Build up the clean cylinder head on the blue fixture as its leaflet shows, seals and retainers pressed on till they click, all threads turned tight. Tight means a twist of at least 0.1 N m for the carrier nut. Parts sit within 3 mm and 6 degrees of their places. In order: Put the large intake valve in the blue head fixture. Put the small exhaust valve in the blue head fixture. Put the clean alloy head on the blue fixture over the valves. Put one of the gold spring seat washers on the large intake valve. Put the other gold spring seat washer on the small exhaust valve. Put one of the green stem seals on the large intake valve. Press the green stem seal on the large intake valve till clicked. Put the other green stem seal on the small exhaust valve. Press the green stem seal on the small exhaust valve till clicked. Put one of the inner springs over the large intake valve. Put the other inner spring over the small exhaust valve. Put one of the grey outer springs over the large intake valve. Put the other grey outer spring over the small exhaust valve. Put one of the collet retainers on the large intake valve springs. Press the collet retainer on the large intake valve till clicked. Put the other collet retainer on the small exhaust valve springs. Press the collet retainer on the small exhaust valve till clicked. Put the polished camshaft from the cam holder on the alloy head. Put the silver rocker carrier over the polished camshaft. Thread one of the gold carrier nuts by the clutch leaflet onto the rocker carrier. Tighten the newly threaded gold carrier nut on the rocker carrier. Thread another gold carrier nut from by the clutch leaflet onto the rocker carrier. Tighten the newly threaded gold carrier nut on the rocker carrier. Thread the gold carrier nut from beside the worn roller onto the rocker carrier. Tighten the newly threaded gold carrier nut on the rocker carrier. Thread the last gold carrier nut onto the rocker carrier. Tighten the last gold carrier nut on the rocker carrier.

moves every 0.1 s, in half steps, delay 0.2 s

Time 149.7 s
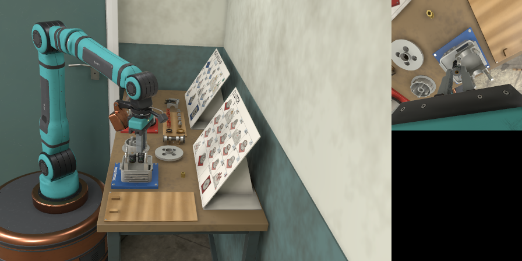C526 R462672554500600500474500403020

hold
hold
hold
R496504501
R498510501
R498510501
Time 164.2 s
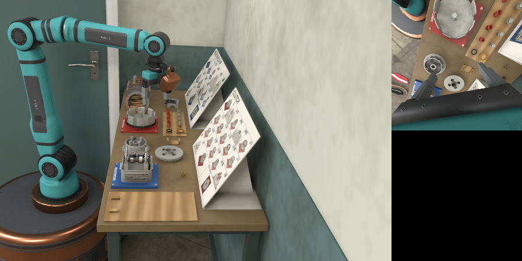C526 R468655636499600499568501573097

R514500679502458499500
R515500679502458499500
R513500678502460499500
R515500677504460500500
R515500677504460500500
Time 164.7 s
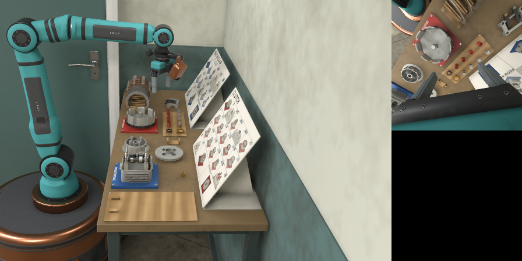C526 R471655671500600498543502590097

R515500679504458500500
R515512672503458501500
R513530656502458500500
R512558626502466500500
R508584592
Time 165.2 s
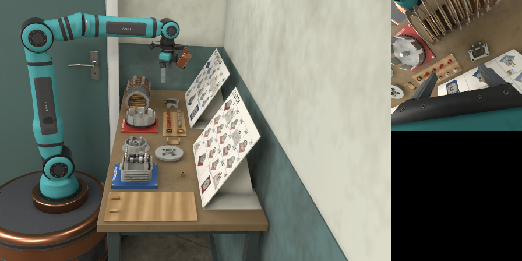C526 R474656707500600499516501599097

R504602556
R501614528
R498606510
R498588502
R500560500
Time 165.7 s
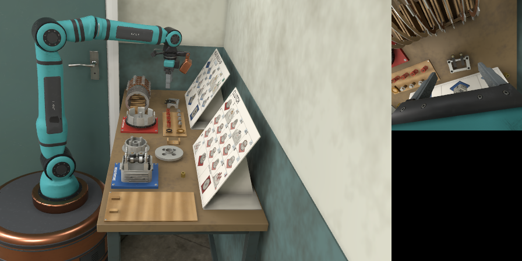C526 R476674722500600499504501600097

R500532498
hold
hold
hold
hold
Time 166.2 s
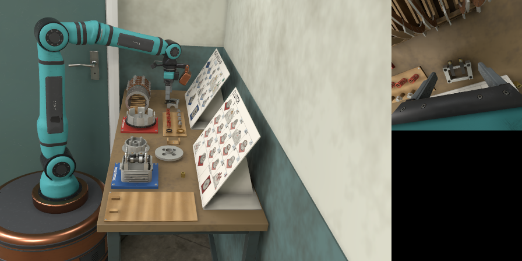C526 R476684722500600500504500600097

hold
R498498500
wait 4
R500498496
hold
hold
hold
R498498498
hold
hold
R500518498500500500494
R502538498
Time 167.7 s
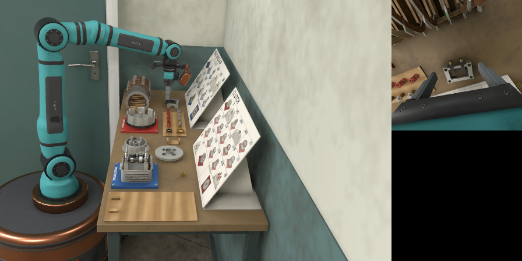C526 R476684722500600500504500600097

R502550498
R500546500
R498528500
R498514500
R498504498
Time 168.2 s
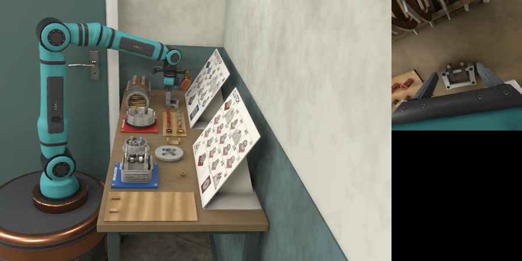C526 R477692722500600500504500600091

hold
hold
hold
R498498498500500500460
R498498498500500500460
R498498498500500500460
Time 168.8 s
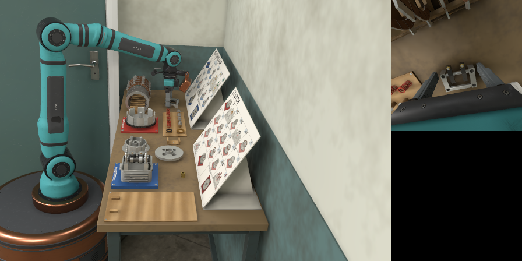C526 R476693722500600500504500600089

R498498500502500500490
R500480498502500500490
R500452498500500500490
R497414486
R495380466500502500500
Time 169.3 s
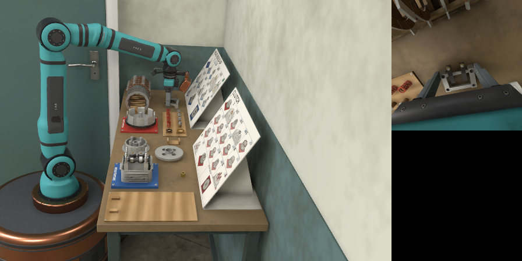C526 R477691722500600500504500600079

R491374432500512500500
R488394392500526500500
R482428359500538500500
R481456339500542500500
R480472329498542500500
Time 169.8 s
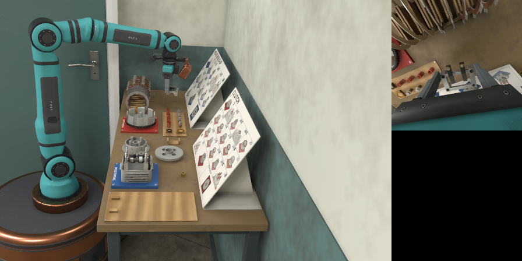C526 R475670708500600501515500599079

R481480326498542500500
R481484325498542499500
R479484326497542499500
R479486327497542499500
R479486326496542500500
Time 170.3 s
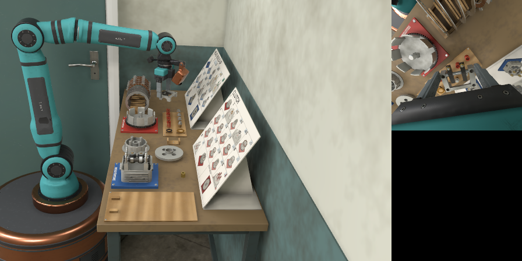C526 R471666673500600501543499590079

R481486325496542500500
R479484326497542499500
R481484326497542500500
R479484326498542501500
R479486326499542501500
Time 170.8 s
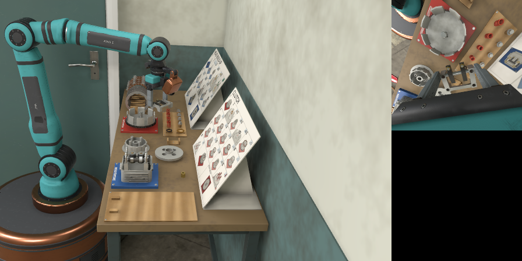C526 R468663639500600501568499574079

R479486326499542501500
R478486326497542500500
R479484326497542500500
R480486325497542501500
R480486326497542501500
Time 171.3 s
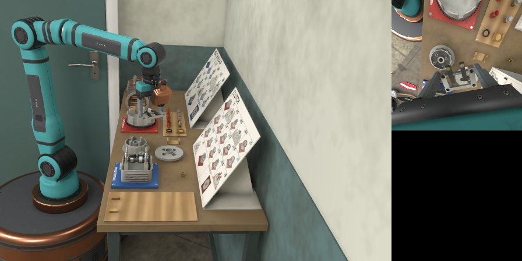C526 R464660604500600501586499551079

R479486325497542501500
R481484325497542501500
R481486331497540501500
R481486342498538501500
R482494370498530501500
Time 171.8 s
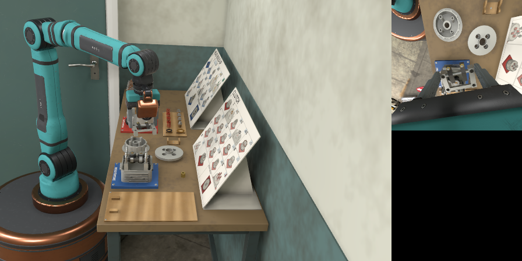C526 R460657569500600501597499524079

R486506410498522502500
R491514448
hold
R497504492498502500500
hold
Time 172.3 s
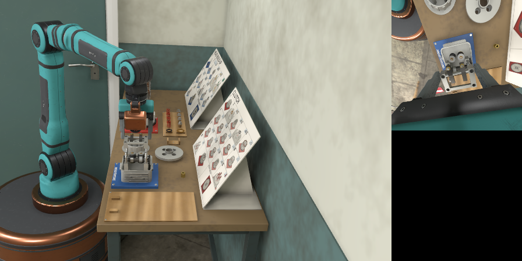C526 R458658551500600501600500509079

hold
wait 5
R498496504
R497496506
hold
hold
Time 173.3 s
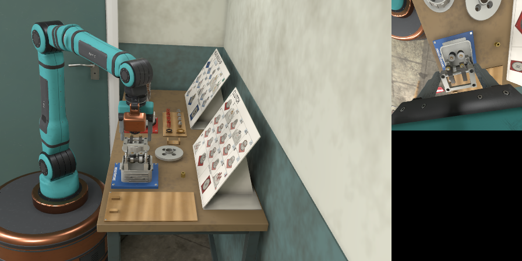C526 R458659550500600500600500509079

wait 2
R500506500
R502516500
R502522500
R500522502
R498522502
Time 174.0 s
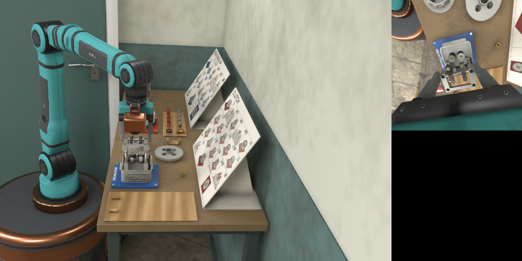C526 R459661551500600500600500509079

R498526502
R498530502
R498532502
R498528502
R498522502
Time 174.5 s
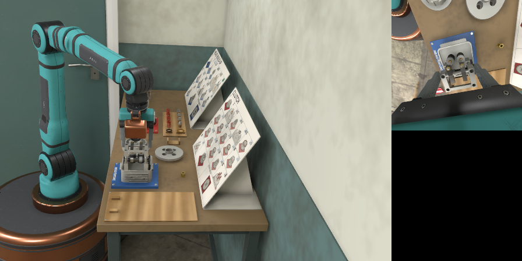C526 R459667551500600500600500509079

R498518500
R498514502
R498508502
hold
hold
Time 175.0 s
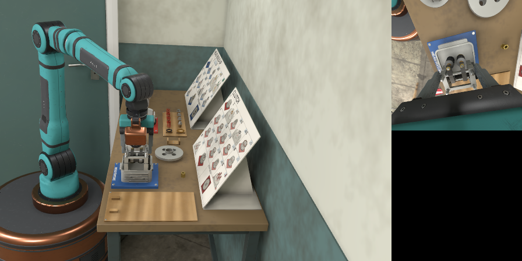C526 R459672551500600500600500509079

hold
R498500502502500500510
R498500502502500500508
R498494500
R498468500
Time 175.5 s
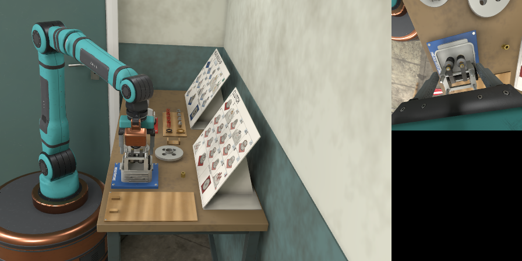C526 R459672551499600501600500509087

R502442502498498500500
R512426503498482500500
R522430506500460500500
R528448505500434500500
R530466505500416500500
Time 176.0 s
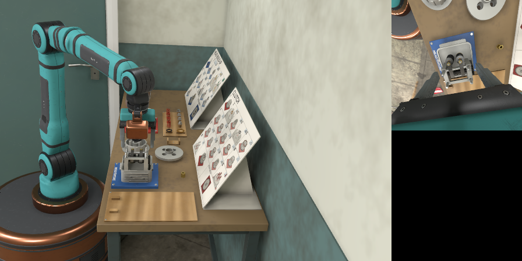C526 R461663551499600500599501516087

R530480506501406498500
R530488506501402498500
R532494505501400498500
R535496504500400500500
R537496506500400500500
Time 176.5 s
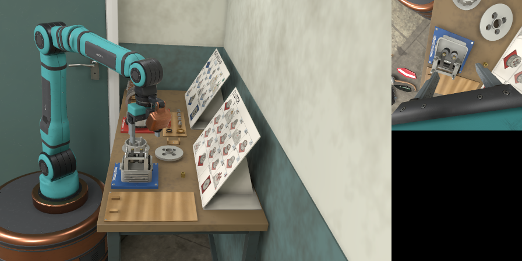C526 R467658552500600500569500572087

R537496508500400500500
R538498507500400500500
R538498506500400500500
R538498507500400500500
R539498508502400498500
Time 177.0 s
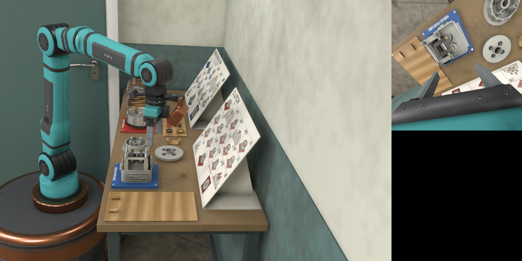C526 R475658553499600499506501600087

R538496507502400498500
R536498504500400498500
R536498506500400500500
R536500506500400500500
R532500507500400500500
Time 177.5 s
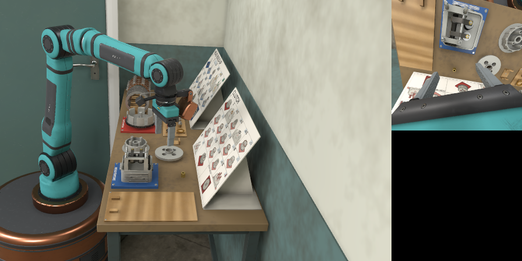C526 R483658553500600500439500579087

R531504506500400500500
R528506504500400500500
R528508506500400500500
R525508506502400499500
R526510505502400500500
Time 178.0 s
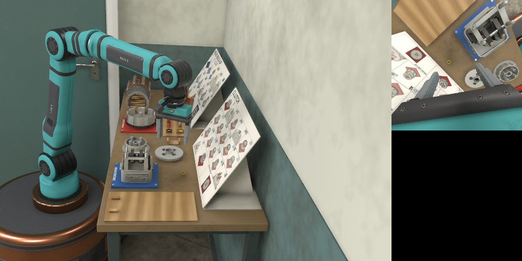C526 R490660554500600500402500521087

R524516504500404500500
R526526504500414500500
R529550506500440500500
R532574507
R524596505
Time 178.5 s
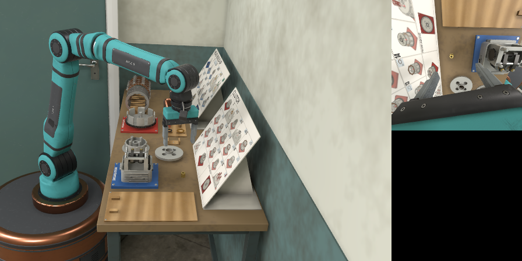C526 R496664555500600500409500458087

R513604505
R504590502
R499568502
R497540501
hold
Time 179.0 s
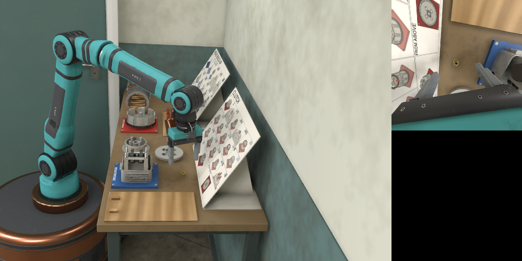C526 R499683556500600500411500454087

hold
hold
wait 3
R499496502500500500460
R499496502500500500460
R499496502498500499460
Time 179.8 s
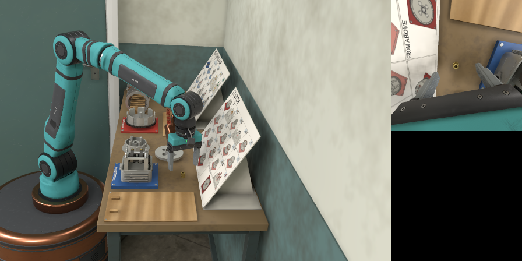C526 R499686555500600500411500454085

R496498503498500499473
hold
hold
R499508502
R502528501
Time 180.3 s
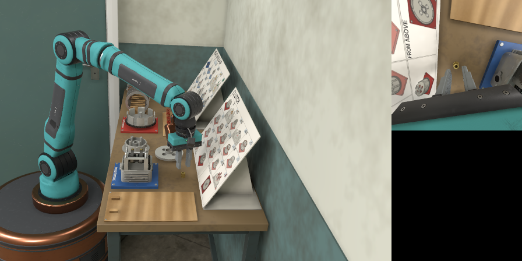C526 R499686556500600500411500454025

R502544501500502500500
R502548501
R499538502
hold
R497508501
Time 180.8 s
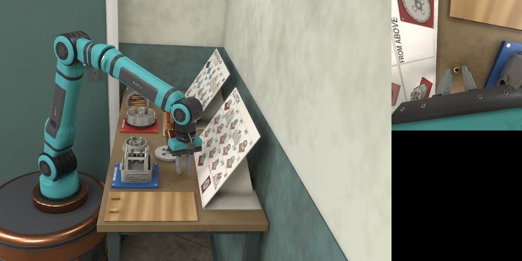C526 R500693556500600500411500455025

hold
hold
hold
hold
R499496502500500500475
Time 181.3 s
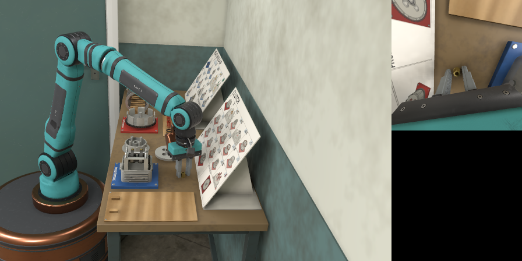C526 R500695556500600500411500455025

hold
hold
hold
R497482501
R497454501
R493414501
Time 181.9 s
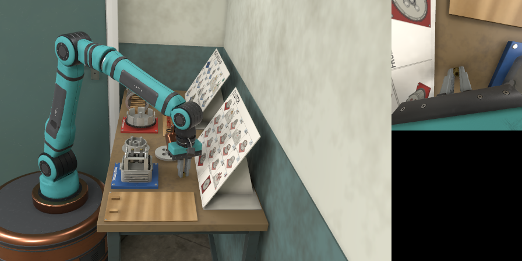C526 R500695556500600500411500455013

R484376501
R459360497
R428362492501498498500
R392384488500496500500
R364412485500494500500
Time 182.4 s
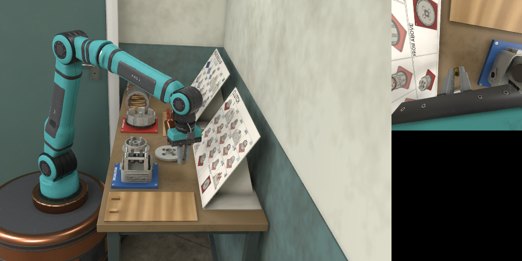C526 R497676555500600500411500455013

R347434482500492500500
R340446481
R341454482499494502500
R349460484499494502500
R377478486
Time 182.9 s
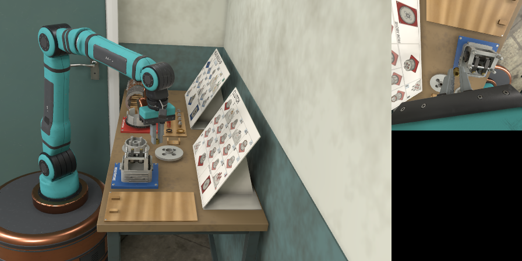C526 R469659552501600501413501451013

R420504491
R461520495
R487520499
hold
hold
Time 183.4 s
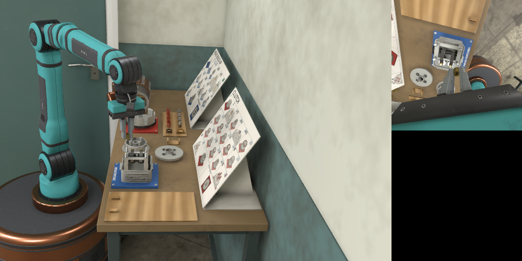C526 R450658549501600500414501449013

R496498502
hold
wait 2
R499512502
R499526502
R500538500
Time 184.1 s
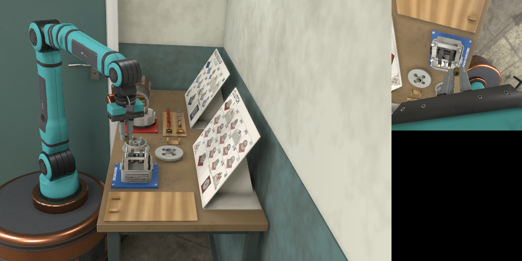C526 R450659549500600500414500449013

R499540502499498502500
R499536502
R499530502
hold
hold
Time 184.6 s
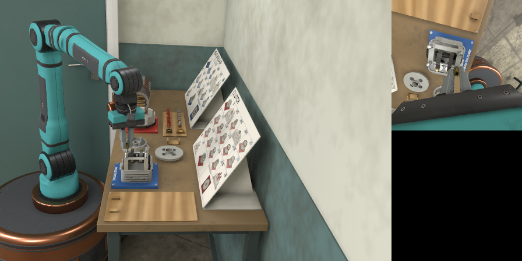C526 R451667549500600500414499448013

R496500502
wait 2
R496500502500544500500
R496500502500588500500
R496500503500624500500
R497500503500636500500
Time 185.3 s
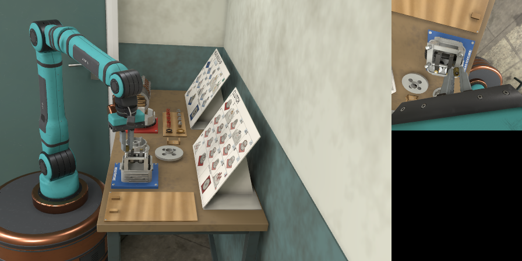C526 R451668549500600500410500457013

R495500503500638500500
R496500502500640500500
R496500503500640498500
R496500502500640500500
R497500502500640500500
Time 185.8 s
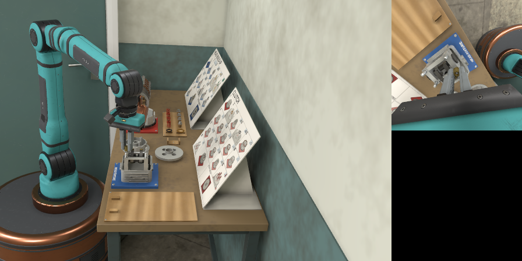C526 R451668549500600500412500548013

R496500501500640500500
R496500502498640499500
R495500502498638499500
R495500503498638500500
R496500504500640500500
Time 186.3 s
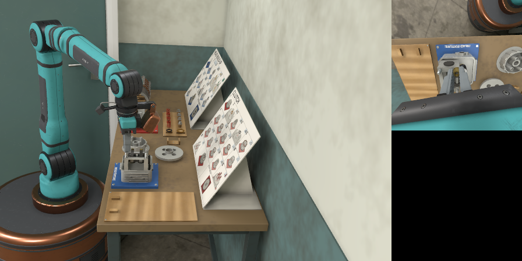C526 R451668549500600500491500600013

R494500503500640500500
R495500504500640500500
R495500503498640501500
R496500504499640501500
R495500504499640502500
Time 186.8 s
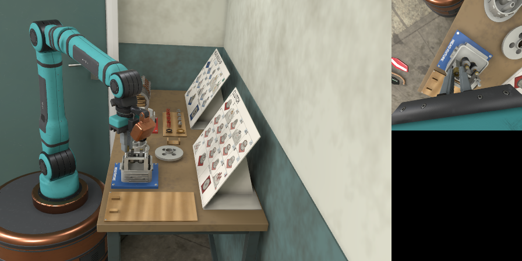C526 R451668549500600500577500564013

R497500503500640500500
R495500503500640500500
R496500504500640500500
R496500503500640502500
R497500503501640502500
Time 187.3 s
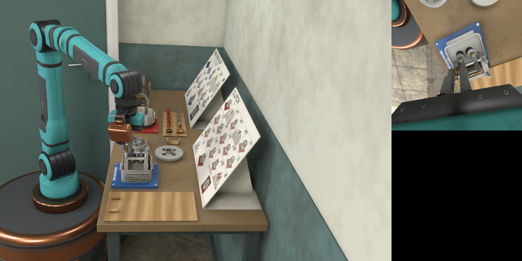C526 R451668549500600500596500472013

R496500505500640500500
R496500504500640500500
R498500503500638500500
R497500503500638500500
R497500504500640500500
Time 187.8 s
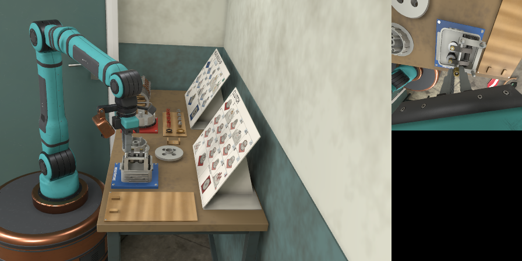C526 R451668549500600500530500405013

R496500504500632500500
R496500503500596500500
R497500503500554500500
hold
hold
